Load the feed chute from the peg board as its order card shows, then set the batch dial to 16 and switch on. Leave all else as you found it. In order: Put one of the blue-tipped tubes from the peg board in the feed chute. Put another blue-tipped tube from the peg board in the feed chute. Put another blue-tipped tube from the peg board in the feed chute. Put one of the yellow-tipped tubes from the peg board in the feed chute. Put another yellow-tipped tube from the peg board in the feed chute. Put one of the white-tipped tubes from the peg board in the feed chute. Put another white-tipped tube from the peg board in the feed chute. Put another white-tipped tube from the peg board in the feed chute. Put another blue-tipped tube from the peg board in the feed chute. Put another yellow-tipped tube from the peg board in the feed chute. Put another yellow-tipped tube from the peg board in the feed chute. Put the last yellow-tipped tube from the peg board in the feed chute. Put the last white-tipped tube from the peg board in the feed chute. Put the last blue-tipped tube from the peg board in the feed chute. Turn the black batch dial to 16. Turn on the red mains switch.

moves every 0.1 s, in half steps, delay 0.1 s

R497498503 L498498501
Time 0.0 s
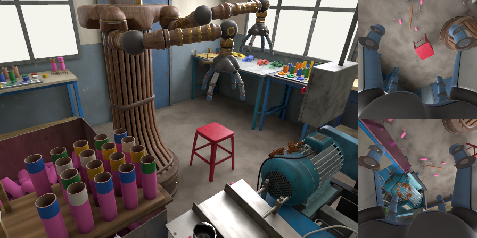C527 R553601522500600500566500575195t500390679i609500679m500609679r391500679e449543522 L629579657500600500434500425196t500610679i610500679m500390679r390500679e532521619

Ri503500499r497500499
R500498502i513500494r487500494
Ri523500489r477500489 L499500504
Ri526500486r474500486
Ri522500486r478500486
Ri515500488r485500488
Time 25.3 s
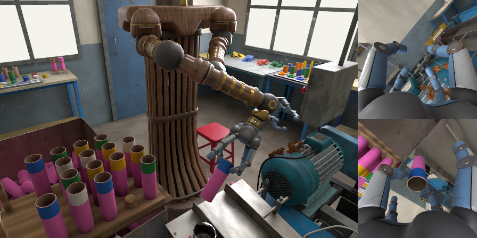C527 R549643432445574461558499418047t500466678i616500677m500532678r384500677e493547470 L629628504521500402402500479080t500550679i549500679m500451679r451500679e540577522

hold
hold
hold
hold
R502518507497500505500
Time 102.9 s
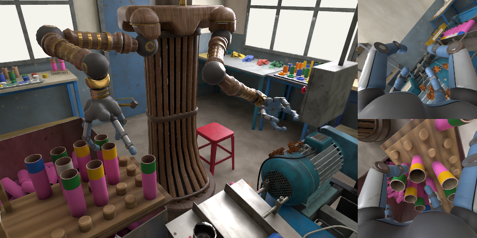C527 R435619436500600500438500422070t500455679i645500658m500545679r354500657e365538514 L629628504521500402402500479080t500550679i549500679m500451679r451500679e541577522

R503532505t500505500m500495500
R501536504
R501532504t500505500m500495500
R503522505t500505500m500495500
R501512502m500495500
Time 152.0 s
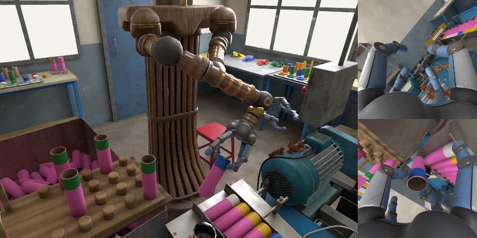C527 R545642439446573459560499420046t500467679i615500677m501532679r385500677e490543469 L629628504521500402402500479080t500550679i549500679m500451679r451500679e540577522

R505542512494500509500
R506558516497500503500e529544507
R508564518504500493500e512542501
R506562518509498482500e480538491
R502558515512498470500e449528483
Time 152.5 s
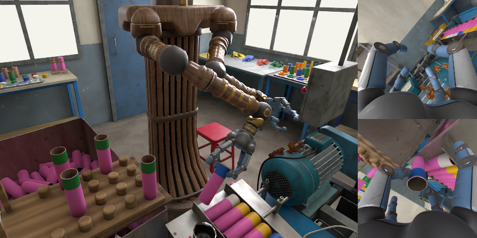C527 R547656442446574459560499420046t500467679i615500677m501532679r385500677e495551470 L629628504521500402402500479080t500550679i549500679m500451679r451500679e540577522

R497556512513498464500e429526478
R494552507511498464500e419526479
R493548504509496463500e414526482
R493548504507496463500e413528484
R495544505505496464500
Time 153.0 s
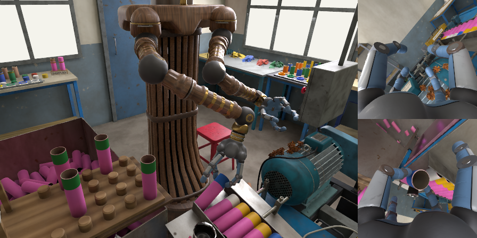C527 R547671444473590466559487420046t500467679i615500677m501532679r385500677e477557465 L629628504521500402402500479080t500550679i549500679m500451679r451500679e541576522

R495540503502494468500
R500530500497496472500t500509496m497489496
R501528502495496478500
R503520503496496484500
R503512503499498489500
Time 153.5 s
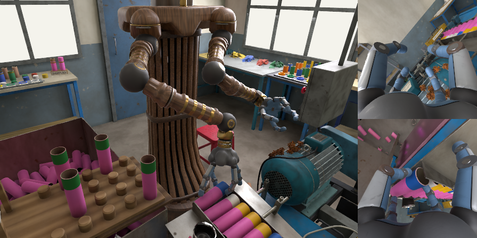C527 R548682444498593464557472423046t500467678i615500677m500533679r385500677e459565464 L629628504521500402402500479080t500550679i549500679m500451679r451500679e540577522

R503504503
Rt500508497m500488495
hold
hold
R499500504t500504499m500494498
R499502504t500500499m499500500
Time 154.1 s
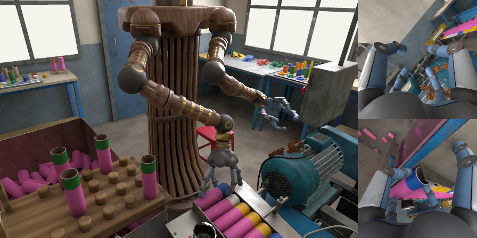C527 R548683444501593464557470423046t500467678i615500677m499533679r384500677e457567464 L629628504521500402402500479080t500550679i549500679m500451679r451500679e540577522

R497502505t500499500m500501500e502500500
R496496507t500499500m500502500
R496474509t500498500m500502500r500499500
R496448509t500497500m500503500
R489418510t500492500i513500494m500509500r488500494e480446497
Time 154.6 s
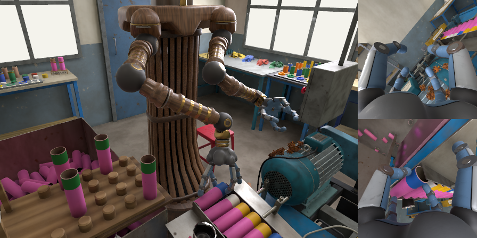C527 R547680445501593464557470424052t500464679i615500677m499535679r384500677e456565464 L629628504521500402402500479080t500550679i549500679m500451679r451500679e540577522

R484400513504500501500t500492500i517500491m500509500r480500489e472434497
R472394505508500500500i517500490r480500488e460428502
R461398498512500501500i516500489r484500489
R451400490514498502500t500499500i514500490m501501499r488500491
R446402486518498501500i511500492r492500493e430442517
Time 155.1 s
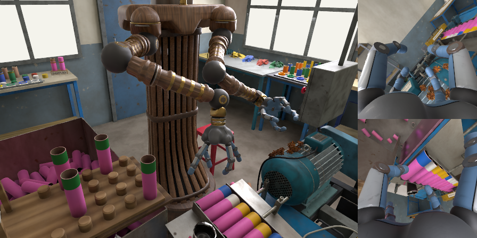C527 R540653446501595470557475422069t500456679i637500665m499545679r361500663e445547464 L629628504521500402402500479080t500550679i549500679m500451679r451500679e541576522

R444402486520498501500i506500495r495500496e435444520
R446402486518498501500e441450522
R448400487518500501500i501500499r496500496
R446402486518500503500i504500496r498500498
R446406486518498503500
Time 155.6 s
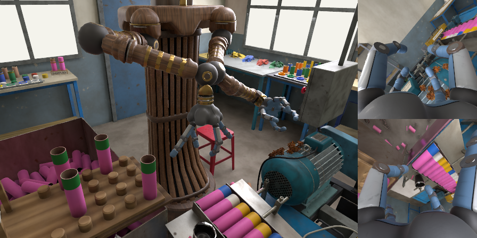C527 R524627442502599486559488420070t500455679i643500660m500545679r355500659e425532470 L629628504521500402402500479080t500550679i549500679m500451679r451500679e541577522

R450410487518498501500i504500497r497500497e466470520
R459428492516500502500i504500496
R473448493510500501500i502500498
R488472497
hold
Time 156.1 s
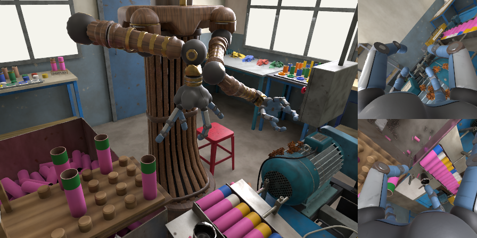C527 R513608440502600499560498420070t500455679i646500657m500545679r356500660e415525476 L629628504521500402402500479080t500550679i549500679m500451679r451500679e541577522

R499498504501500502500
hold
hold
B500500501
B497499508
B492499522
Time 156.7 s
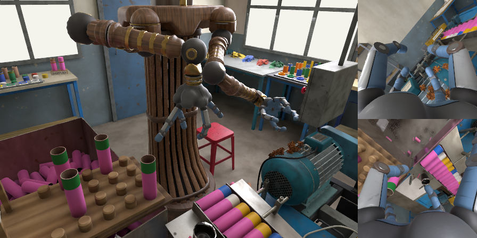C527 R513608440501600500560499420070t500455679i646500657m500545679r356500660e415524476 L629628504521500402402500479080t500550679i549500679m500451679r451500679e541577522

B487498538
B483497551
B480495560
B478495566
B477495569
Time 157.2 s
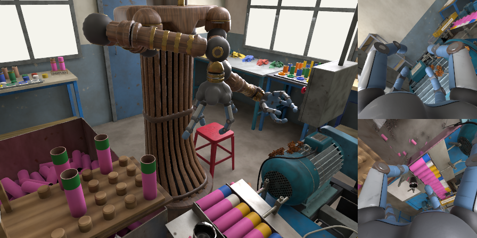C527 R536608450501600500571499430070t500455679i646500657m500545679r356500660e433524470 L641628531536500407407500464080t500550679i549500679m500451679r451500679e551577535

B477495567
B479495561
B483496552
B488497540
B492499525
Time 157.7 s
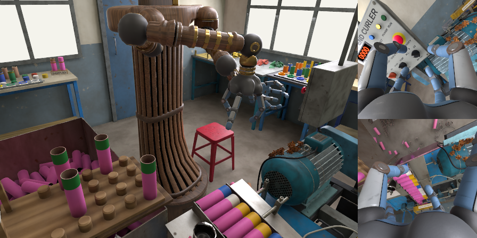C527 R567608472501600500586499449070t500455679i646500657m500545679r356500660e463524467 L649628576557500418418500443080t500550679i549500679m500451679r451500679e561577558

hold
hold
L500500500t500499500 B500500500
R499498504 L509504488t500493500i494500500m500506500r506500500e480512499
L521506474t500488500i489500500m500511500r511500500e459526498
